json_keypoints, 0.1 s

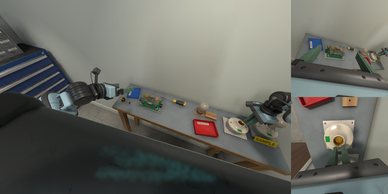R 520 -492 102, -1 0 -100, 100 9 -1, 13. L 418 246 280, 80 -39 -44, -30 -91 27, 110. Base. Camera 82 22 641, 63 19 -75, 29 -96 0
{"right": {"points": [520.9, -492.7, 221.6, 503.6, -493.7, 101.7, 536.0, -490.6, 101.4]}, "left": {"points": [322.0, 293.1, 333.7, 399.2, 186.3, 298.2, 437.8, 305.2, 262.5]}, "base": [0.0, 0.0, 0.000]}

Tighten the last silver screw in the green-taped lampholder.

{"right": {"points": [519.4, -514.6, 203.6, 503.4, -521.4, 83.7, 532.9, -507.6, 83.4]}, "left": {"points": [322.1, 293.3, 333.6, 399.4, 186.5, 298.1, 437.9, 305.4, 262.4]}, "base": [0.0, 0.1, 0.000]}
